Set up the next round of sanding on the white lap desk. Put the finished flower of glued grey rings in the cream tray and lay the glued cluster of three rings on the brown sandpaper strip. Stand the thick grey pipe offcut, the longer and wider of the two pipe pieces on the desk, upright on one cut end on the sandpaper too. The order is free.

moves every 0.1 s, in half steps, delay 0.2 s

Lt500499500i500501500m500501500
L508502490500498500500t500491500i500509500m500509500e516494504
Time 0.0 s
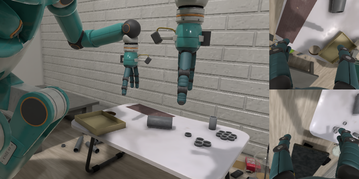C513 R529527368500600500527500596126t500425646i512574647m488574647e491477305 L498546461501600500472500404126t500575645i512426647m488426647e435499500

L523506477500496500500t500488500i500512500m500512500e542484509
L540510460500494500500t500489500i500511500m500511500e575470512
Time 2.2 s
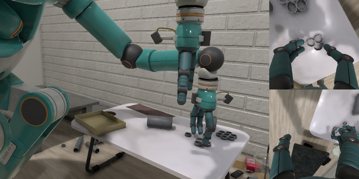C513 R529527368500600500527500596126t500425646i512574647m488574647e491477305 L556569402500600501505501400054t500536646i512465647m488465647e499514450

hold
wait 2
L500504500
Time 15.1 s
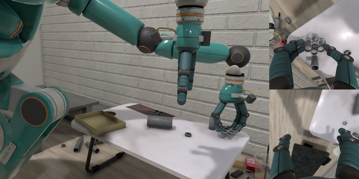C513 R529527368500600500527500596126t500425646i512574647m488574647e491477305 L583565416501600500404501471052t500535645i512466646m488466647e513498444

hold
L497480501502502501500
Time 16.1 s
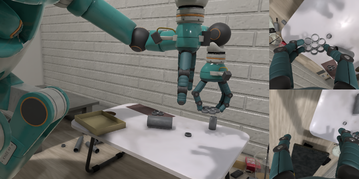C513 R529527368500600500527500596126t500425646i512574647m488574647e491477305 L561550419501600500400501495052t500535645i512466646m488466647e503498467

L390508519500526506500
L391508517498528510500
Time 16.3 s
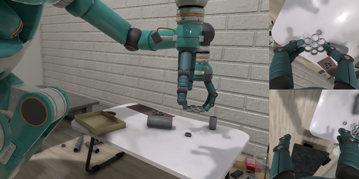C513 R529527368500600500527500596126t500425646i512574647m488574647e491477305 L549551421501600500400501505052t500535645i512466646m488466647e497498475

L391508517497528512500
L391508517497526512500
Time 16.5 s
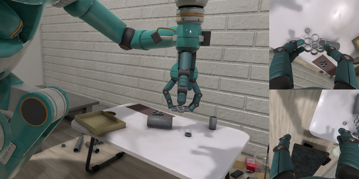C513 R529527368500600500527500596126t500425646i512574647m488574647e491477305 L540552422499600500401499512052t500535645i512466646m488466647e494497478

L393506518497526512500
L393506518495526511500
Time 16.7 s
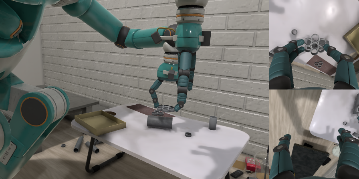C513 R529527368500600500527500596126t500425646i512574647m488574647e491477305 L525553425494600500403495525052t500535645i512466646m488466647e486495487

L391506517495526511500
L391506517495526511500
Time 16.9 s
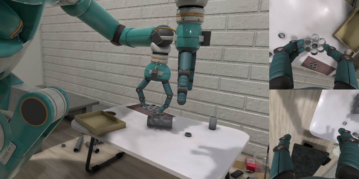C513 R529527368500600500527500596126t500425646i512574647m488574647e491477305 L517553426491600499406492532052t500535645i512466646m488466647e483493489

L393508518495526511500
L393514518494526508500
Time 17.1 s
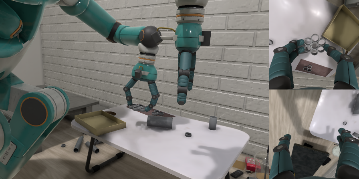C513 R529527368500600500527500596126t500425646i512574647m488574647e491477305 L505554428488599499410489541052t500535645i512466646m488466647e478490494

L398522516495524507500
L411540515497516501500
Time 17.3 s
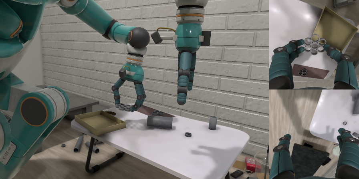C513 R529527368500600500527500596126t500425646i512574647m488574647e491477305 L490556430484599498416487552052t500535645i512466646m488466647e471485500

L430556512500506496500
L451560508502502484500
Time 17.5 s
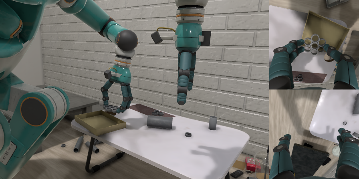C513 R529527368500600500527500596126t500425646i512574647m488574647e491477305 L480560432483599498420487558052t500535645i512466646m488466647e466484502

L471552503503500473500
L485534500502500475500
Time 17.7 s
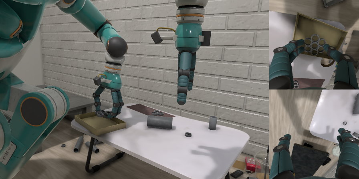C513 R529527368500600500527500596126t500425646i512574647m488574647e491477305 L475566433488599499420491559052t500535645i512466646m488466647e460488502

L494518500502500486500
L498508499500500494500
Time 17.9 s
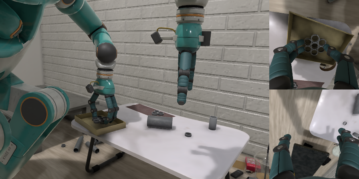C513 R529527368500600500527500596126t500425646i512574647m488574647e491477305 L473570433498600500419498559052t500535645i512466646m488466647e455491503

L499502502
hold
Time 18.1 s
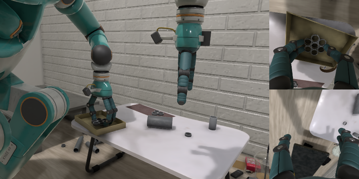C513 R529527368500600500527500596126t500425646i512574647m488574647e491477305 L473571433500600500419500559052t500535645i512466646m488466647e454492502

hold
Lt500490498i500507499m500507499
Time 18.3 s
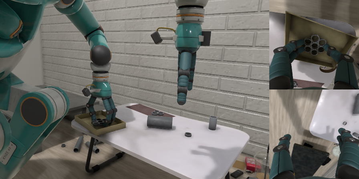C513 R529527368500600500527500596126t500425646i512574647m488574647e491477305 L473571433500600500419501559052t500535645i512466646m488466647e454491503

Lt500497500i500502500m500502500
Lt500501500i500499500m500499500
Lt500502500i500498500m500498500
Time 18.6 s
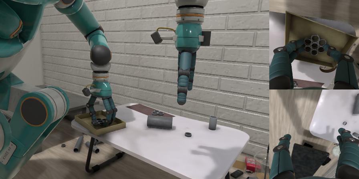C513 R529527368500600500527500596126t500425646i512574647m488574647e491477305 L473571433500600500419501559053t500535645i512465646m488465647e454491503

Lt500503500i500497500m500497500
Lt500504500i500496500m500496500
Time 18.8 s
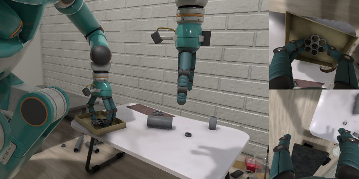C513 R529527368500600500527500596126t500425646i512574647m488574647e491477305 L473571433500600500419501559055t500536646i512464647m488464647e454491503

Lt500505500i500496500m500496500
hold
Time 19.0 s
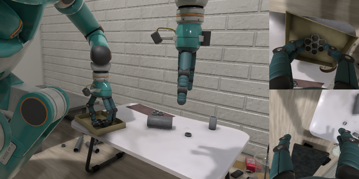C513 R529527368500600500527500596126t500425646i512574647m488574647e491477305 L473571433500600500419501559059t500538646i512462647m488462647e454491503

Lt500502500
hold
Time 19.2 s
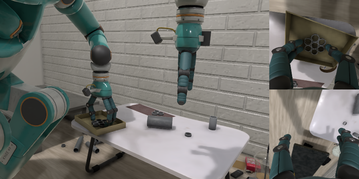C513 R529527368500600500527500596126t500425646i512574647m488574647e491477305 L473571433500600500419501559063t500541646i512461647m488461647e454491503

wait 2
L504490500500500506500
L508476501499500517500
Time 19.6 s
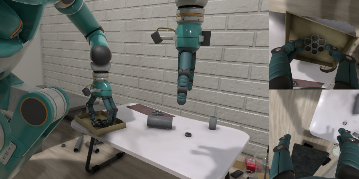C513 R529527368500600500527500596126t500425646i512574647m488574647e491477305 L473571433500600500419501559065t500542646i512460647m488460647e454491503

L514464502498500525500
L520454500496504531500t500496500i500504500m500504500
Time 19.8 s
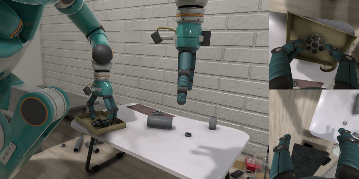C513 R529527368500600500527500596126t500425646i512574647m488574647e491477305 L474569433495600500419496559065t500542646i512460647m488460647e457489503

L529450497493514527500t500497500i500502500m500502500
L538454498490524520500t500493499i500505499m500505499
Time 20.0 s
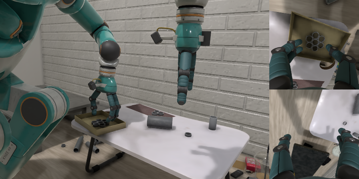C513 R529527368500600500527500596126t500425646i512574647m488574647e491477305 L475564433484599498421488560064t500541646i512460647m488460647e462485503

L544464499489528517500t500499500i500501500m500501500
L551472497487528516500t500494500i500505500m500505500
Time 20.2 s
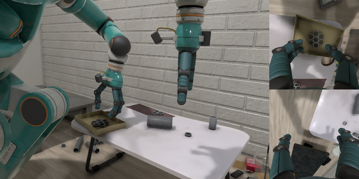C513 R529527368500600500527500596126t500425646i512574647m488574647e491477305 L479559433477597497427485567059t500538645i512462646m488462647e468480502

L557482498488528514500t500500501i500501500m500501500
L557488498488530512500i500501500
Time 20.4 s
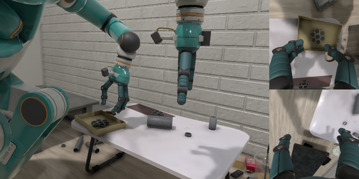C513 R529527368500600500527500596126t500425646i512574647m488574647e491477305 L484556433470595495435484575056t500537645i512464646m488464647e472478501

L558494496489530511500t500502500
L560498497491530507500
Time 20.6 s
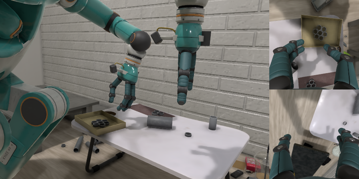C513 R529527368500600500527500596126t500425646i512574647m488574647e491477305 L489554433467594495442484580053t500535646i512465646m488465646e474479500

L560498497491530507500
L560498497491530507500
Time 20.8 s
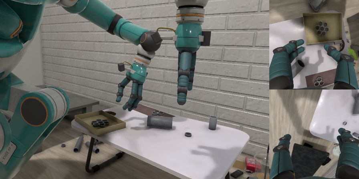C513 R529527368500600500527500596126t500425646i512574647m488574647e491477305 L497554432462592495455486588055t500537646i512465646m488465646e479483496

L560498497491530505500
L560498497491530505500
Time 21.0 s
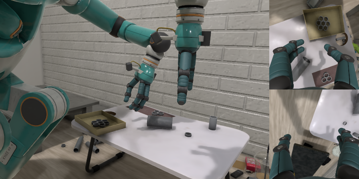C513 R529527368500600500527500596126t500425646i512574647m488574647e491477305 L503553432459591496465488593055t500537646i512465646m488465646e483486493

L560498497493530506500
L558498496493530506500e543512459
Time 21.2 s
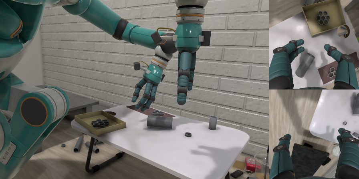C513 R529527368500600500527500596126t500425646i512574647m488574647e491477305 L508553432457590498473490596055t500537646i512465646m488465646e485487491

L558498496492530508500e550496458
L560502497494530510500e556486454
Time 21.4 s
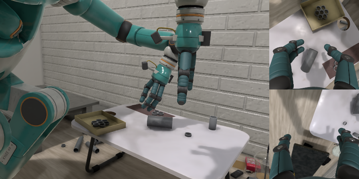C513 R529527368500600500527500596126t500425646i512574647m488574647e491477305 L516553431454589501487492599055t500537646i512465646m488465646e492490485

L560508497495530511500e557488446
L558512496495530513500e552494442
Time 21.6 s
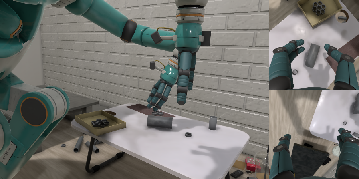C513 R529527368500600500527500596126t500425646i512574647m488574647e491477305 L521553431452588503496494600055t500537646i512465646m488465646e494489482

L546518498495526513500e545498445
L536524498496520509500
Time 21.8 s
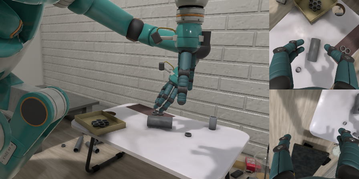C513 R529527368500600500527500596126t500425646i512574647m488574647e491477305 L527554431448585507507496600055t500537646i512465646m488465646e501488477

L520522500498512506500
L509516499
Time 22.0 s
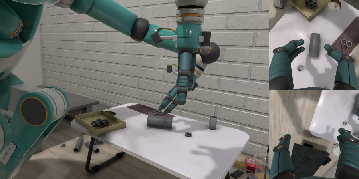C513 R529528368500600500527500596126t500425646i512574647m488574647e491477305 L532556431444582511518499598055t500537646i512465646m488465646e507489468

hold
hold
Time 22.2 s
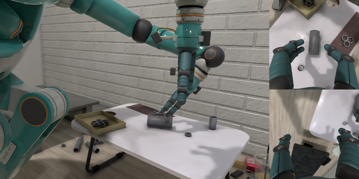C513 R529527368500600500527500596126t500425646i512574647m488574647e491477305 L533558431443582511520500598055t500537646i512465646m488465646e508490466

hold
hold
hold
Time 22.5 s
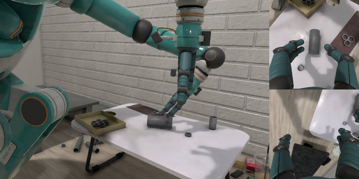C513 R529527368500600500527500596126t500425646i512574647m488574647e491477305 L533558430444582512520500598055t500537646i512465646m488465646e508490466

L495516502
L488534504
L483546504498498499500
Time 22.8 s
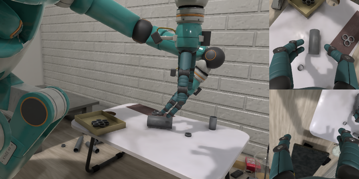C513 R529527368500600500527500596126t500425646i512574647m488574647e491477305 L533558430444582512520500598055t500537646i512465646m488465646e508490466

L486546503
L488536502
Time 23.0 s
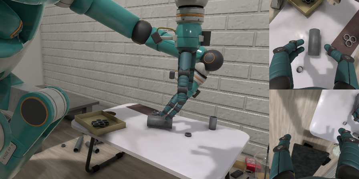C513 R529527368500600500527500596126t500425646i512574647m488574647e491477305 L532562431444582512520500598055t500537646i512465646m488465646e507491466

L493524501
hold
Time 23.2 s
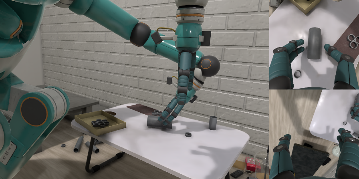C513 R529527368500600500527500596126t500425646i512574647m488574647e491477305 L531567431444582510519500598055t500537646i512465646m488465646e506494466

L500502500
Lt500496500i500504500m500504500
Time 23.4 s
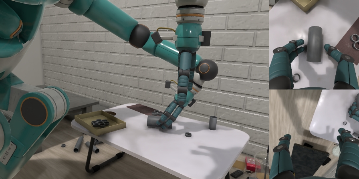C513 R529527368500600500527500596126t500425646i512574647m488574647e491477305 L530570431444582510519500598055t500537646i512465646m488465646e505495466

Lt500488500i500512500m500512500
Lt500488500
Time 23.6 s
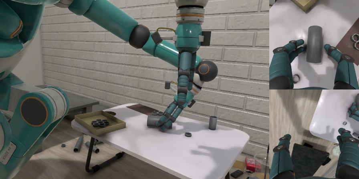C513 R529527368500600500527500596126t500425646i512574647m488574647e491477305 L530570431444582510519500598054t500536646i512465646m488465646e505495466

Lt500488500i500511500m500511500
Lt500497499i500501500m500501500
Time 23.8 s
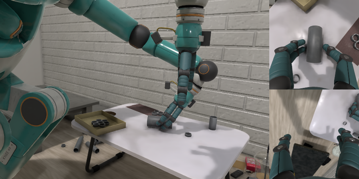C513 R529527368500600500527500596126t500425646i512574647m488574647e491477305 L530570431444582510519500598043t500531646i512471646m488471646e505495466

Lt500492497i500504498m500504498
Lt500488495i500507497m500508497
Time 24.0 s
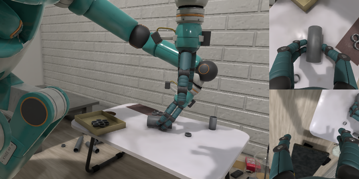C513 R529527368500600500527500596126t500425646i512574647m488574647e491477305 L530570431444582510519500598038t500528646i512474647m488473647e505495466

Lt500489496
L498498499t500488497i500510498m500510498
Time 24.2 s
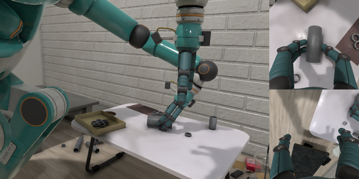C513 R529527368500600500527500596126t500425646i512574647m488574647e491477305 L530570431444582510519500598037t500527646i512473646m488473647e505495466

L500490500
L500480500
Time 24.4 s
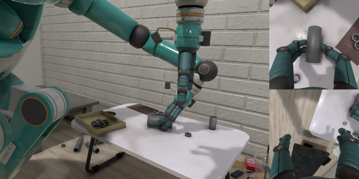C513 R529527368500600500527500596126t500425646i512574647m488574647e491477305 L530570431444582510519500598036t500527645i512473646m488473646e505495466

L500466500
L500458500
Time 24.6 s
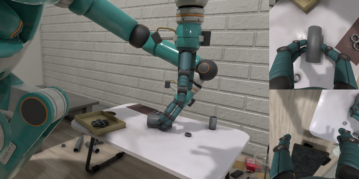C513 R529527368500600500527500596126t500425646i512574647m488574647e491477305 L530568431444582510519500598036t500527645i512474646m488473646e505495466

L502470501
L500488500
